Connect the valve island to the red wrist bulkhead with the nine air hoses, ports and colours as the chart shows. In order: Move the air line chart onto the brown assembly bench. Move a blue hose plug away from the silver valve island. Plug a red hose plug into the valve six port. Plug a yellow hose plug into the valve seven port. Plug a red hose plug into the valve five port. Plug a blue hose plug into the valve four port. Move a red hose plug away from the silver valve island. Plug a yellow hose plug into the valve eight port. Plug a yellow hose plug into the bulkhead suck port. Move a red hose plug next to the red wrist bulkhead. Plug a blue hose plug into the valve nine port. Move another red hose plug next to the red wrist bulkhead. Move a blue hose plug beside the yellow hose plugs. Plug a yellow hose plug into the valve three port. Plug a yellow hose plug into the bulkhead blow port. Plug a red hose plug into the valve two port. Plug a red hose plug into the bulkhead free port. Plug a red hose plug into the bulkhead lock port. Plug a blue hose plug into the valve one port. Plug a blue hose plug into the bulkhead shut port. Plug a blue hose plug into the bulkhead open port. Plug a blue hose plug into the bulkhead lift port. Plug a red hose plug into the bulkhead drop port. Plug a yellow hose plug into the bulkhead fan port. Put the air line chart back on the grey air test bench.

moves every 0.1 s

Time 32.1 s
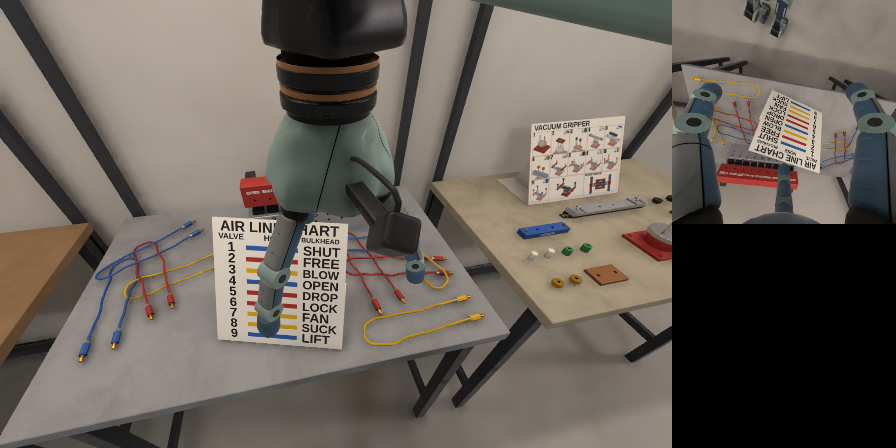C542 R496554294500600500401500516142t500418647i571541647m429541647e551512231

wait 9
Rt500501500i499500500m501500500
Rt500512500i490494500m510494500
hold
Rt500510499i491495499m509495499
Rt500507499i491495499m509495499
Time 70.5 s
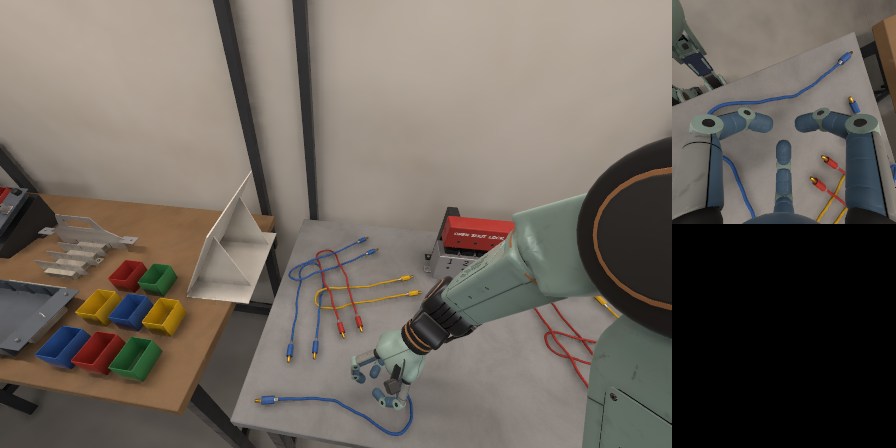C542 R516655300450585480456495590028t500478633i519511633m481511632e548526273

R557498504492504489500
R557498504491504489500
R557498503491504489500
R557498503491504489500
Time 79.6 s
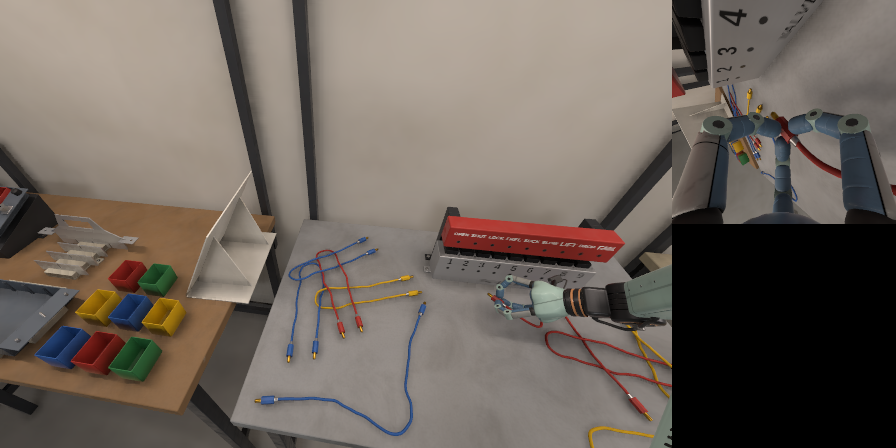C542 R604659351440565547506562422013t500488631i515506631m486506631e600554282

R537499502499525506500i485500490
R537500502500525505500t500499501
R537501504501525505500
R535504510501523504500
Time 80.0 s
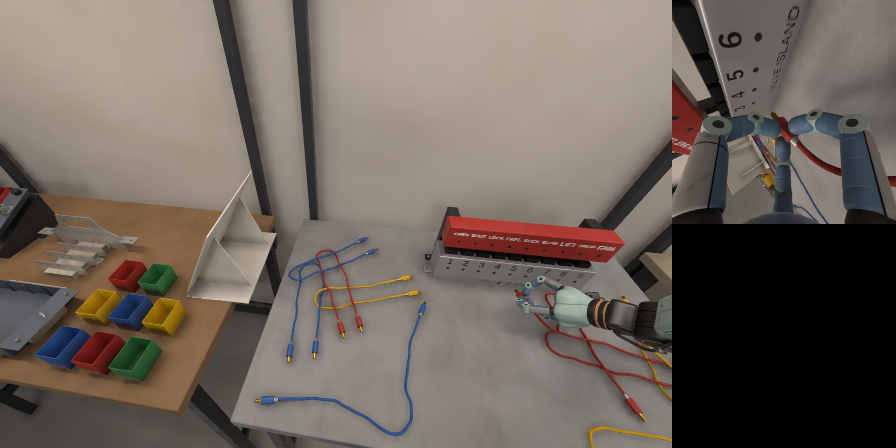C542 R623659353459559569467561428013t500487631i514506631m486506631e605554278

R530508517501519502500
R518510519501513501500t500501500i484499489m515497490
R506510517500508500500
R501506511500504499500
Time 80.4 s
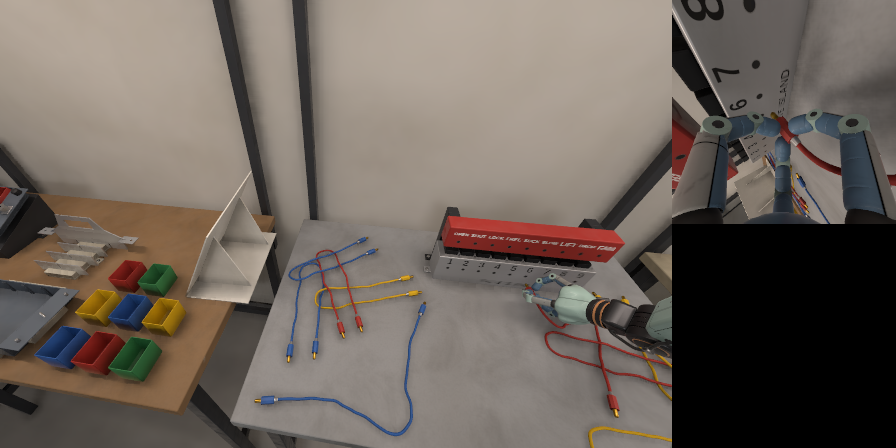C542 R632662359471558576452560436013t500487631i515506631m486506631e606558280

Ri485499490m514498491
hold
Ri485500490
hold
hold
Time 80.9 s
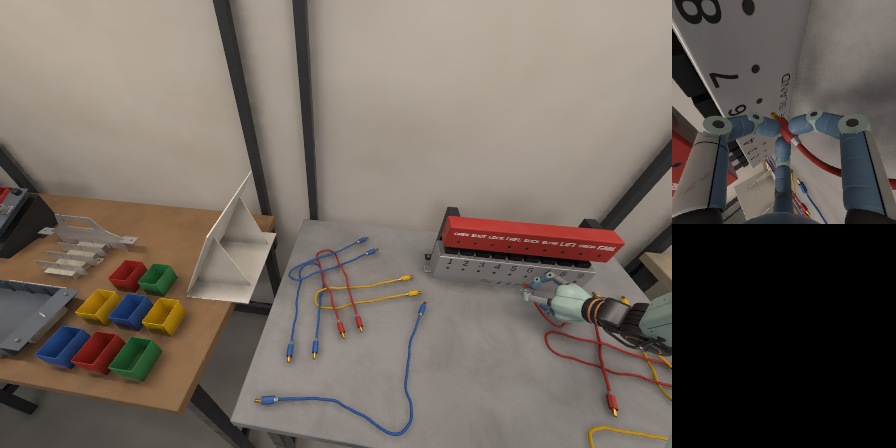C542 R632663361474558577451561437013t500487631i515506631m486506631e606559280

R504497502
R509495505
R511495506t500500499
R510495506
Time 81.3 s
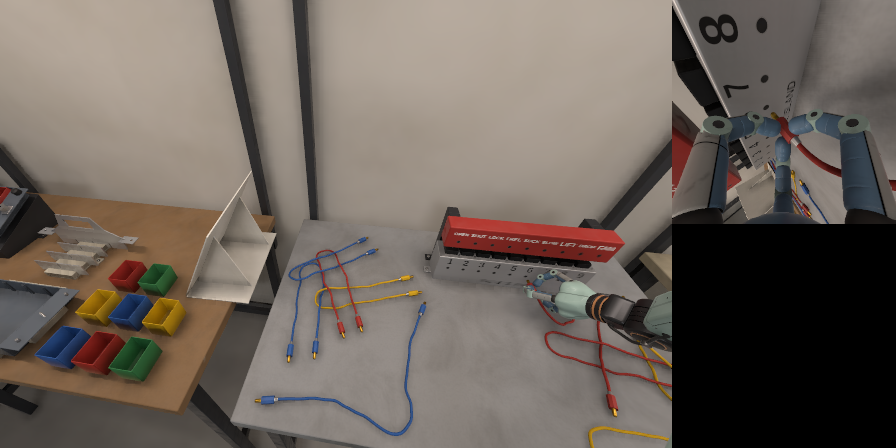C542 R635661363473558577451560437013t500487631i514506631m486507631e607560280

R504497505
R499500505t500505496i488495492m511495493
R496502504i487495491m512494492
R497502503
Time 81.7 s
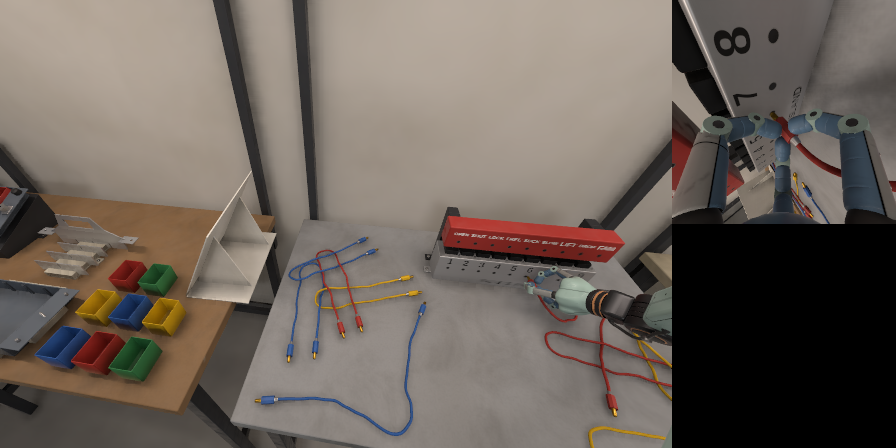C542 R636661365473558577451561437012t500489629i515505631m486506631e607560281

R498501502m513494491
R498500502t500503499i486496491
R499500503i486496490
R501500503m514495490
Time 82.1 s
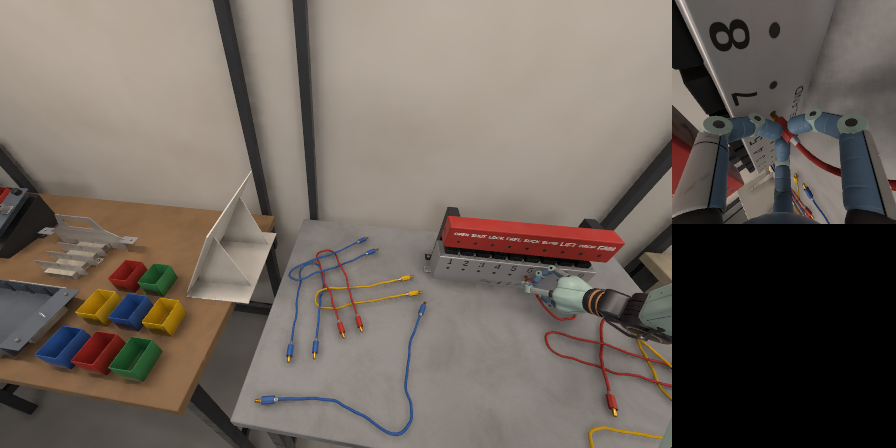C542 R635661366474558577451561437011t500489628i514505631m486506631e606561282

Rt500502499
R500500501t500501500
Ri486497491m513495491
hold
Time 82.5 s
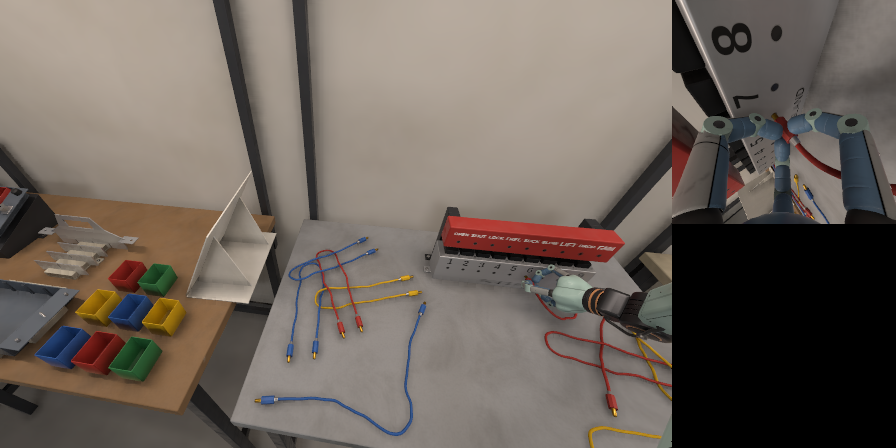C542 R635661367474558577451561437011t500489628i514505631m486506631e606561282

Rt500501501m513496491
hold
Rt500502500i484496489m516495489
R500500501t500505498i480494484m520492484
R500500502501501500500t500506497i480494483m520492483
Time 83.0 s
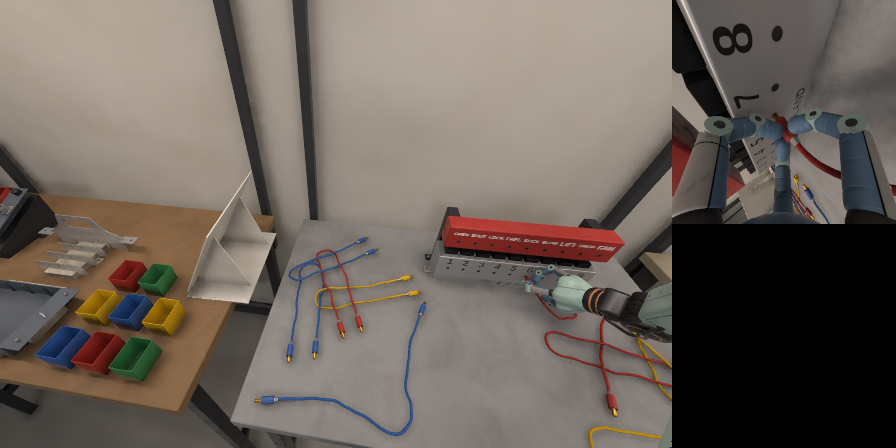C542 R635661367474558577451561438011t500490628i515505631m486506631e606561282

R499500502505503499500i479494483
R499500501508506499500t500505498
R499500501510507499500
R499500500511507498500m520492483
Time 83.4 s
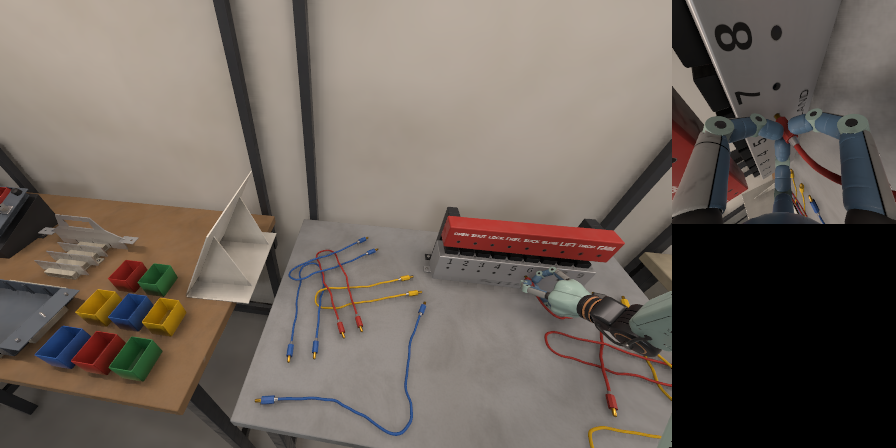C542 R635661367482548586447569450011t500490629i514506631m486506631e606561282

R500500500511507498500t500504499i480494484
R500500500510507498500t500503498m520493484
R500500502506504499500t500503498i481495485
R501500504t500503498i481495486m518494486
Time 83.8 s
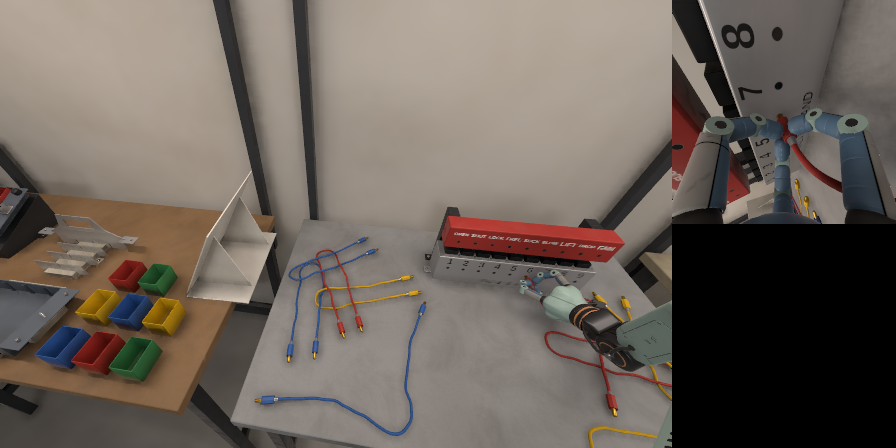C542 R636661367490539592445575462011t500490629i514505631m486506631e606562283

R501500506501501500500i482496486m518495486
R501500507t500502499
Ri481496486m519494486
Rt500503499i479495485m520494485
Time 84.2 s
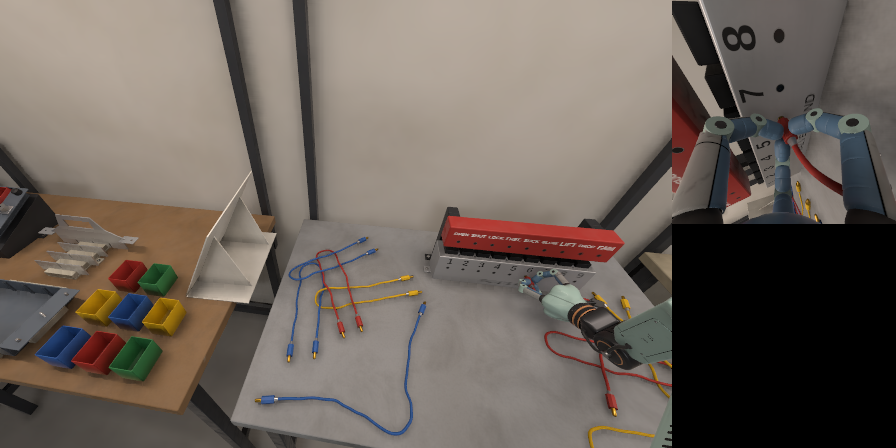C542 R636661368490538592445575463011t500491628i515506631m486506630e606563283

Ri478494484m521493484
Ri478494483m521493483
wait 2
Rt500502500i488496493m512496493
Rt500500501i499500500m501500500
Rt500498500i502501500m498501500
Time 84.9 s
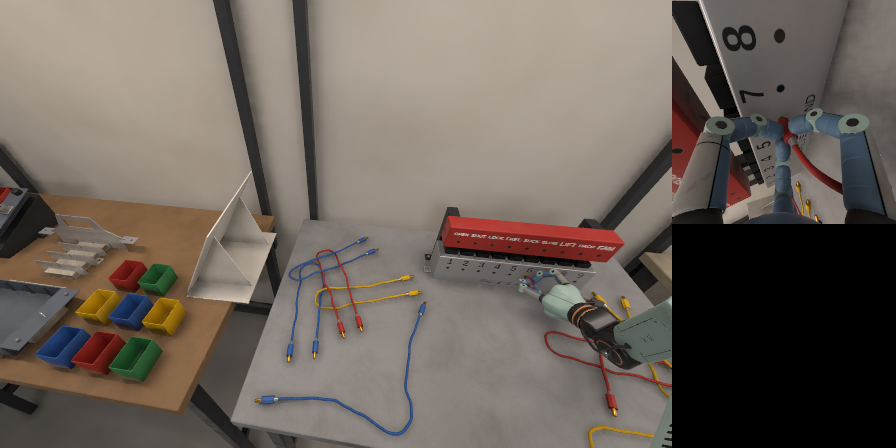C542 R636661368490538592445575463011t500491629i515506631m486506631e606563284

Rt500495500i504502500m496502500
Rt500490501i506504500m493504500
R500500500t500490502i506506501m495504501
Rt500492503i502504502m497503502
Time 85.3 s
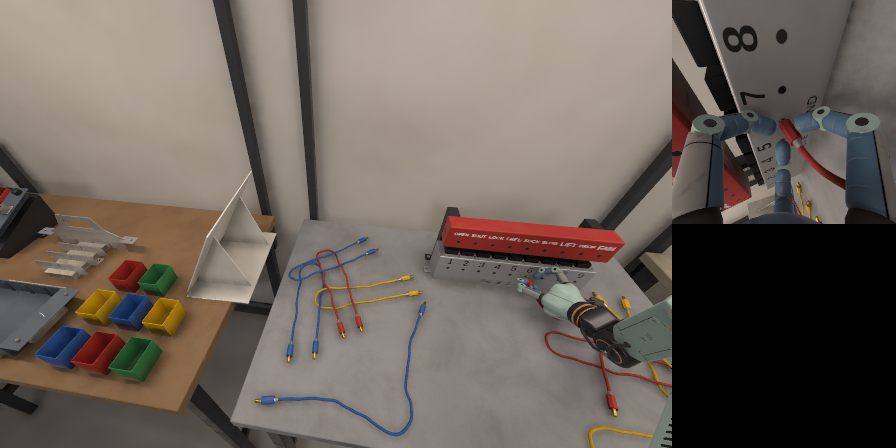C542 R636661369490538592445575463027t500480630i521510632m480510631e606563284

Ri500502501
Rm500501501
Rt500499501
Rt500498501
hold
R500500499t500504501i496498500m504498500
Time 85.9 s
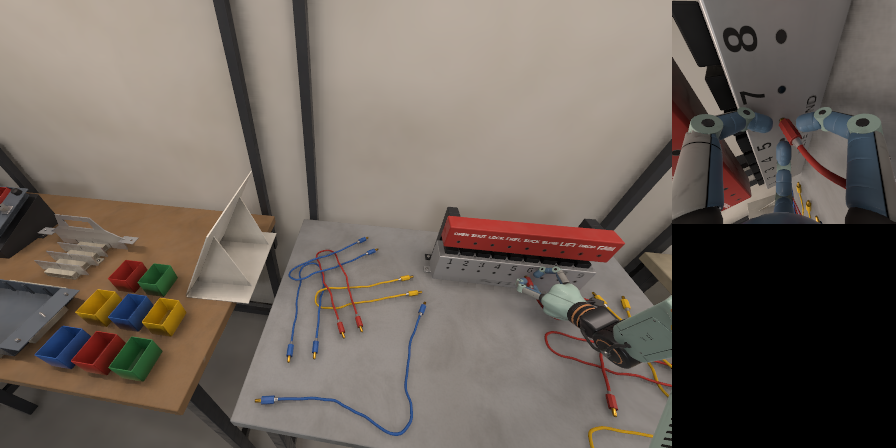C542 R636661369490538592445575463030t500478632i520511632m480511632e606563284

R497504491
R494507483t500505500i496498500m504498500
R495505487t500504500i496498500m504498500
R498502496500499500500t500504500i496498500m504498500
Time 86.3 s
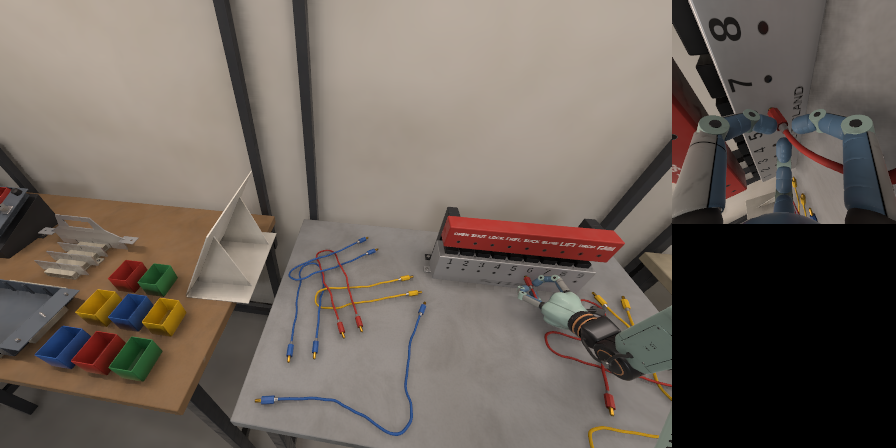C542 R634663364491538592445575463019t500483633i515509633m485509633e607562283

Rt500499500i496498500m504497500
R500500501i496498500m504497500
R500498502i496498500m504497500
R500496504i496498500m505498500
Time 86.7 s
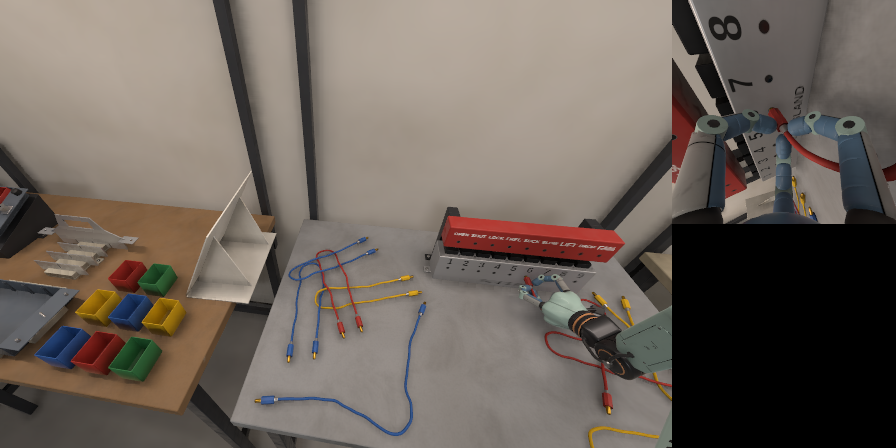C542 R634662364490538592445575463013t500482633i511507633m489506633e607563282

R501497507i500499500m505498500
R501500510t500501499i499499499m501500499
R501502510t500505498i494496496m505497496
R500502511
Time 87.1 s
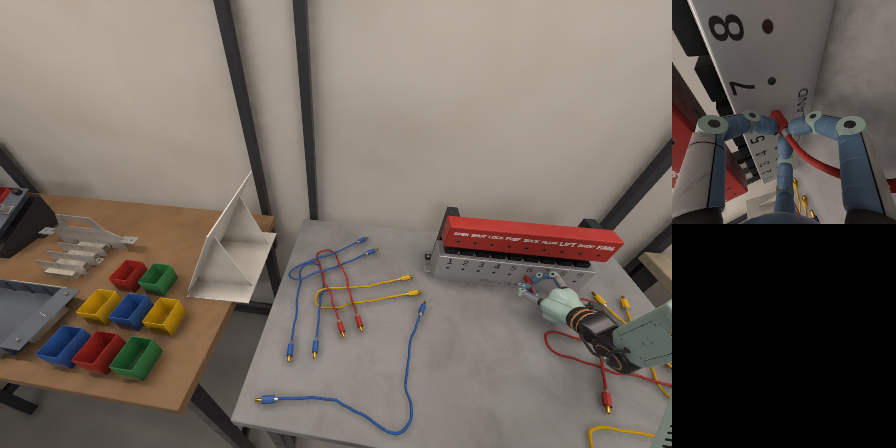C542 R634662367490538592445575463012t500484632i512508632m491507631e607563284

R500500509i494496497m504496498
R500498508i493495497m505495498
R501497508t500504498i493495496m506495497
R502496508i492494496m506494497
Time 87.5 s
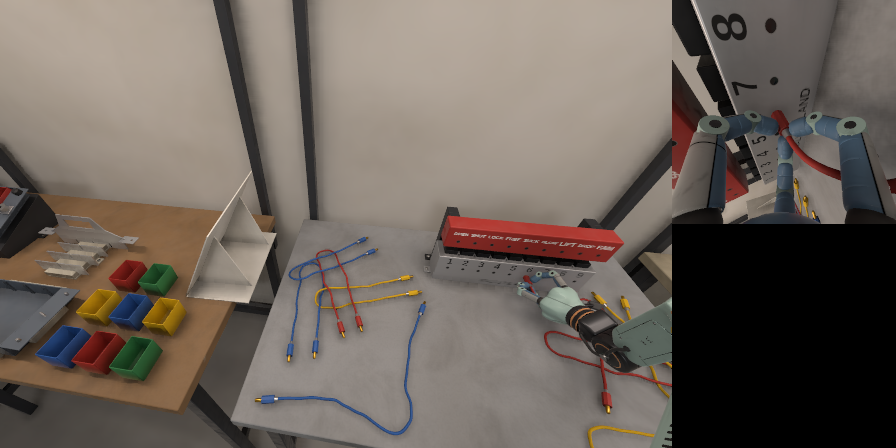C542 R634662367490538592445575463012t500485632i512508632m491507631e606563284

R504496507t500504497i491493495m507494496
R504497506t500504497m508493495
R504499506t500504498i490492494
R504501506t500504498i489491493m509492494
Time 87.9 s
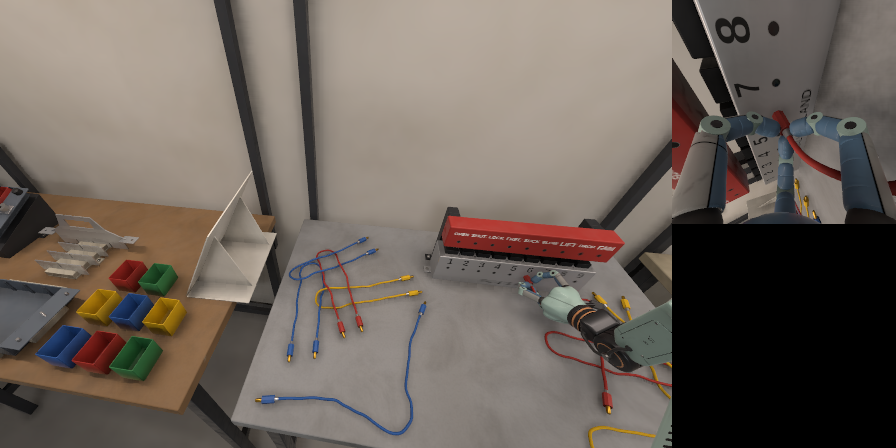C542 R635661367490538592445575463011t500486630i512509633m491508632e607563284

R503503506i488491492m510491493
R501503506t500505497
Ri487490491m511491492
R501500505t500506497i487490490m512491491
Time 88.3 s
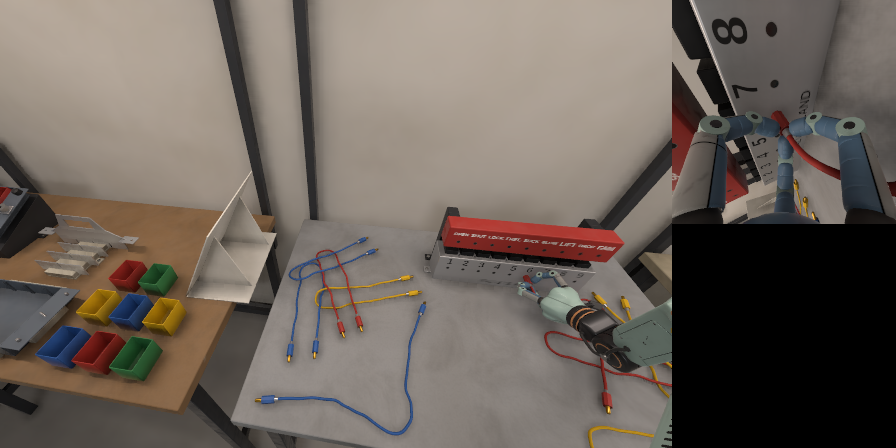C542 R635662367490538592445575463011t500486630i511509633m491508632e607563284

R500499502t500507497i486490489m513490491
R499500498
R499500496t500508495i485489487m514490489
R499500495t500510494i484489486m515490487
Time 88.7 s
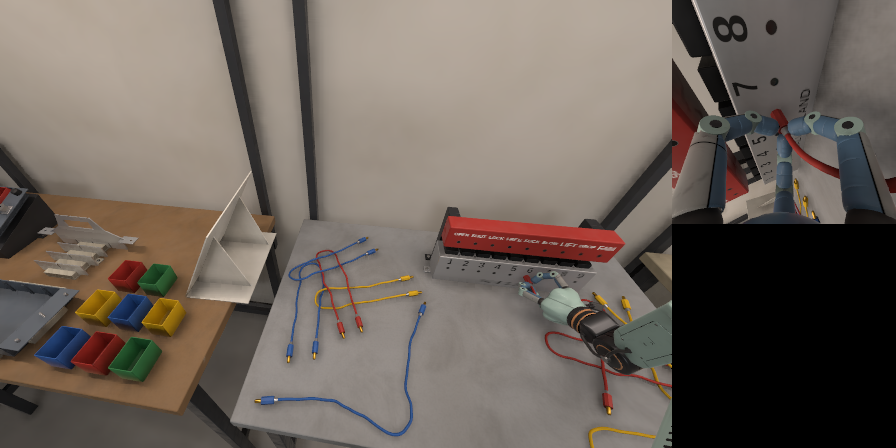C542 R634662366490538592445575463010t500485632i511507634m491506633e606563283

Rt500511493i483489485m516490486
R500500496
Rt500513492i481489483m517490484
Rt500514491i480488482m518489483
hold
Rt500515490i479488480m520488481
hold
Rt500510493i485491486m513492487
Rt500500498i498499494m500500495
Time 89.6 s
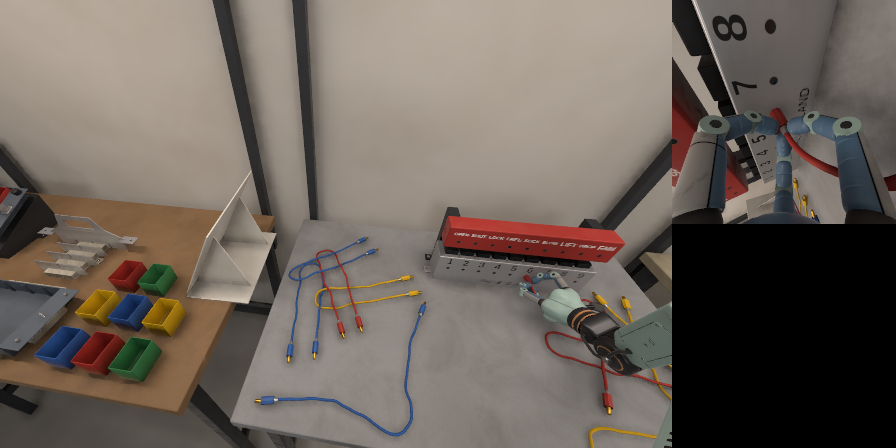C542 R634662366490538592445575463010t500484633i511506635m491505634e606563283

Rt500493500i508504498m490506499
Rt500492500i509506498m488507499
Ri511506500
Rt500498500i508505500
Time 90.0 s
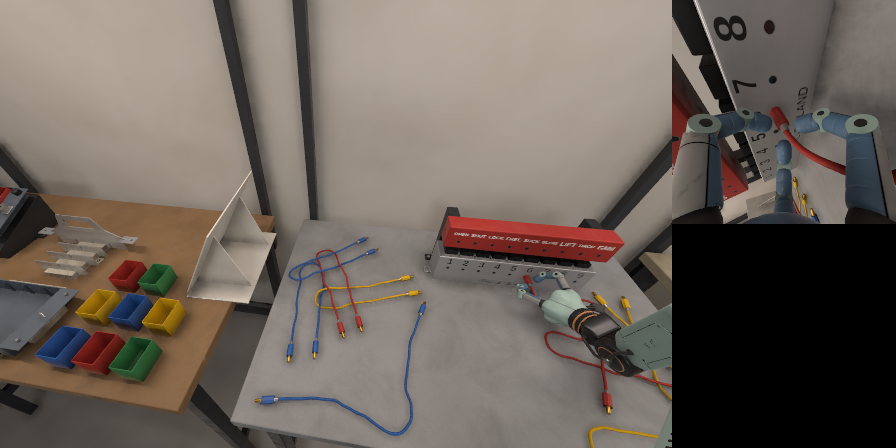C542 R634662365490538592445575463030t500477632i520511632m480511632e607562283

Rm499501500
hold
Ri501501501
Ri500500501
Ri499500501
R500500499i498499500
R499500493i498499500
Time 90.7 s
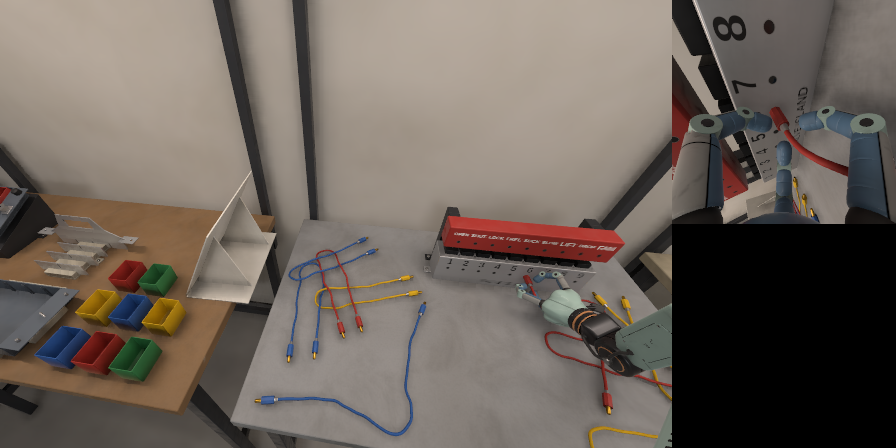C542 R634662365490538592445575463032t500477632i523513633m480512632e607562282

R498500486i498499500
R496499477i498499500
R495498471
R495495467i499500500
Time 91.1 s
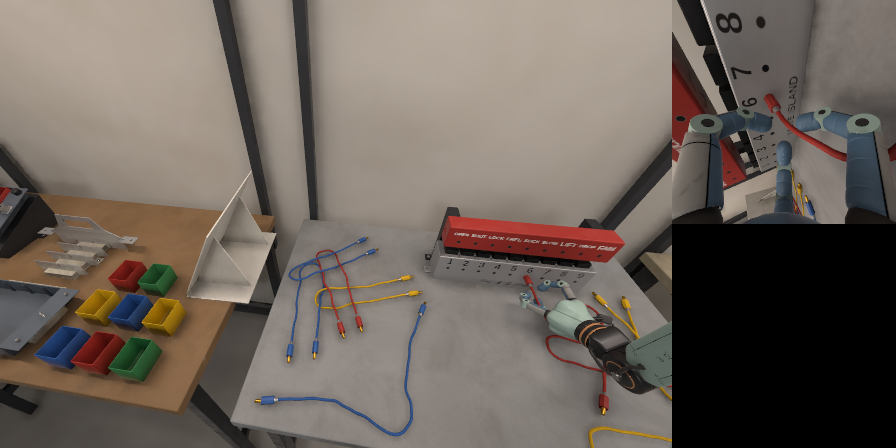C542 R633661356490538592445575463030t500477632i521511633m480512632e608559279

R495492467
R496490471
R497488480
R498492490
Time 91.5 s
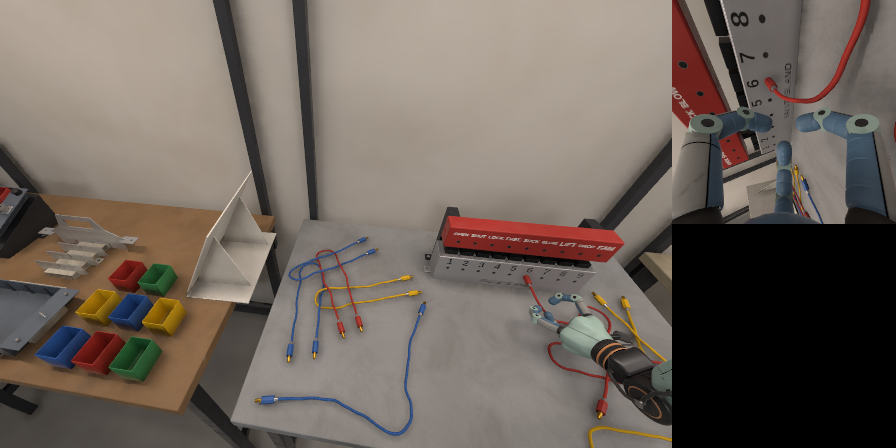C542 R631657344490538592445575463030t500477632i520512633m480512632e608553273

hold
hold
hold
hold
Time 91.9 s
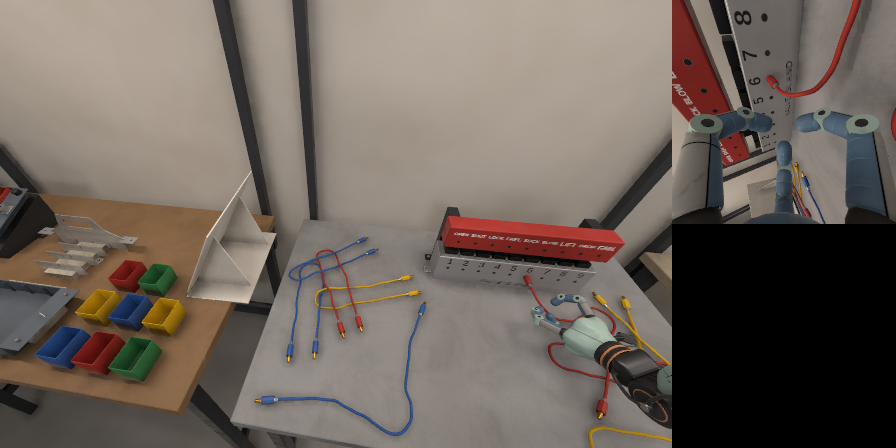C542 R631656343490538592445575463030t500477632i520512633m480512632e608552272

R500496498501497496500t500490502i511506504m490506504
R500492496502493491500t500486509i521512514m479512514
R500488495502489486500t500473514i522512512m478512512
R499486495503486482500i517510508m482510508
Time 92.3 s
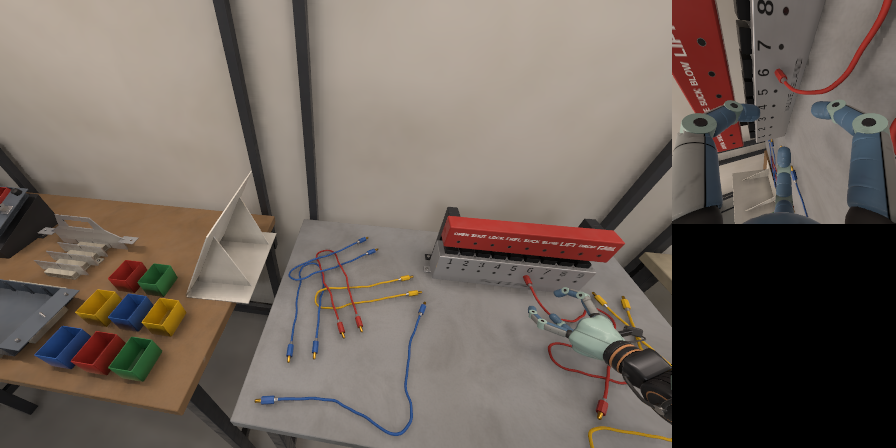C542 R630652342485538591463584459074t500457644i540523645m460523645e608550270

R498486496504484481500
R497487498504483481500
R497488499505483481500
R497489500505484482500t500498499
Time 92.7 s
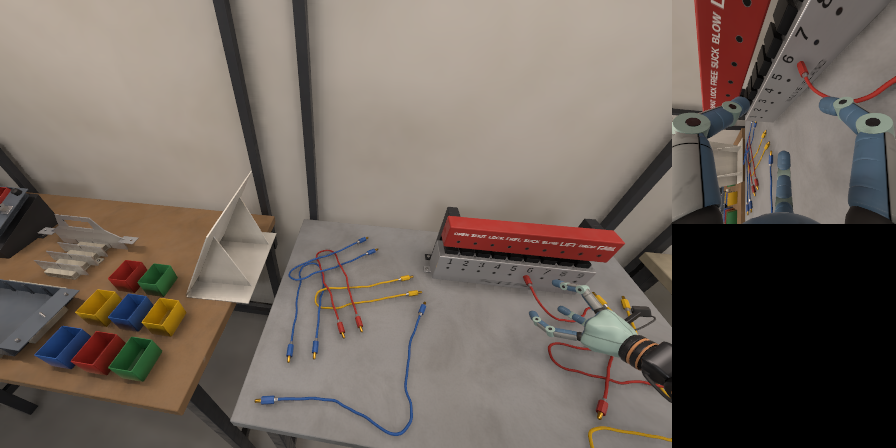C542 R629647341475538589496591460088t500448647i545526646m454526646e607547268

R497490500505484482500
R497490500505483482500t500499500
R497490501505483482500
R497490501506483482500
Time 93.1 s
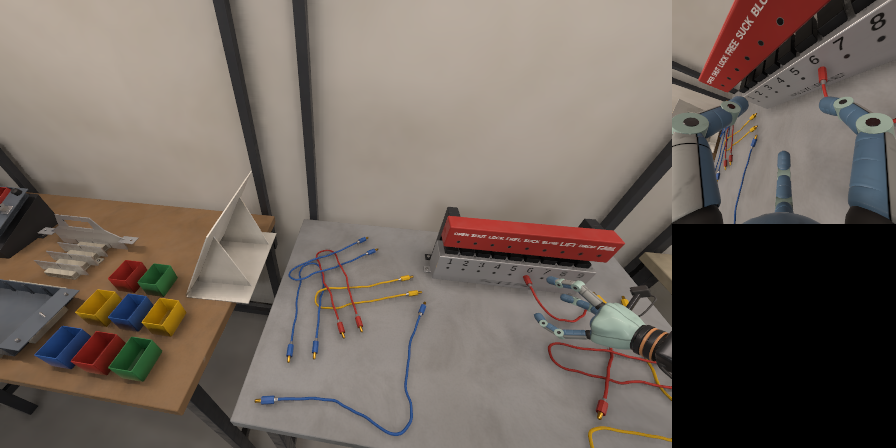C542 R627642341462541583535589472090t500447647i545526646m454527646e606546267

R496491501506483482500
R497492501505483482500
R497492501506483483500
R497492501506483483500
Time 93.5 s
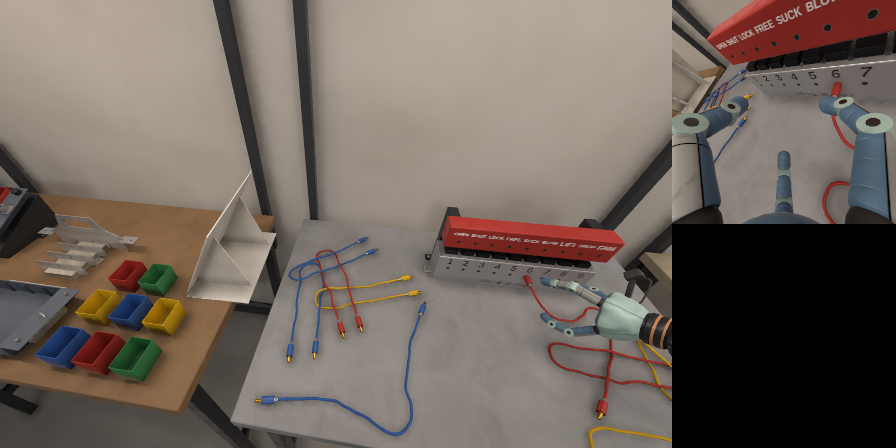C542 R625639341453545576563577492090t500447647i545526646m454527646e605545267

R497492501506482483500
R497491501506482483500
R497492501506482483500
R497492501506482484500
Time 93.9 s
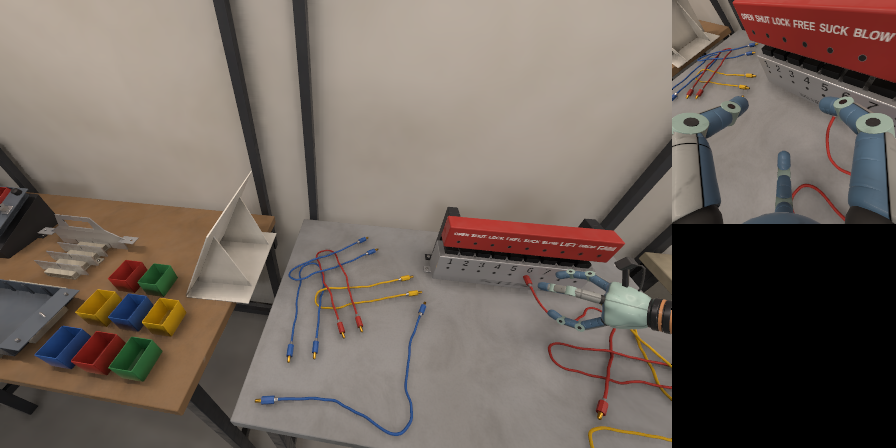C542 R623635341447552567580558518090t500447647i545526646m454527646e603543267

R497492502506482484500
R497492502506481484500
R496492501506481485500
R496493501506481485500
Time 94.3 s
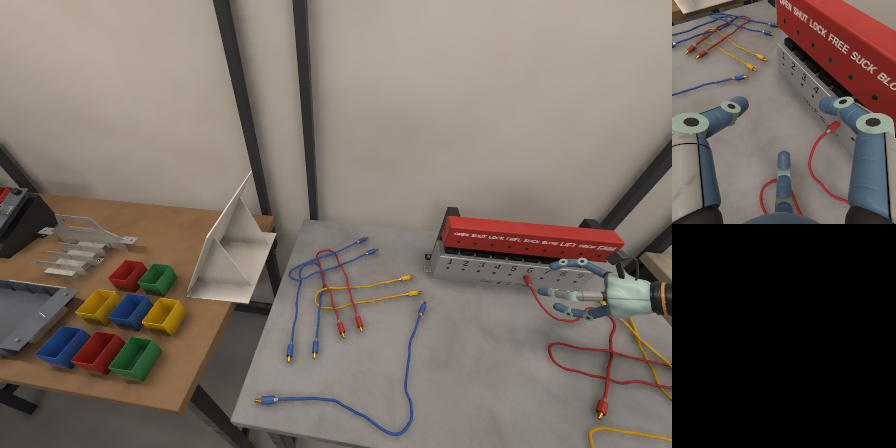C542 R622632341443560556582535546090t500447647i545526646m454527646e601542268

R497493502506481485500
R497492502506481485500
R496492502506480486500
R496492501505480486500
